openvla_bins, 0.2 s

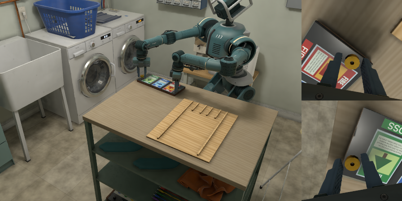R -59 -170 1833, 1 84 54, 100 4 -8, 32. L 160 -78 1687, 0 85 53, -21 52 -83, 34. Base. Camera 875, 1 -85 -53

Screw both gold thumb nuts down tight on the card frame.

128 128 128 127 52 79 77 128 128 128 129 52 80 78 128 128 128
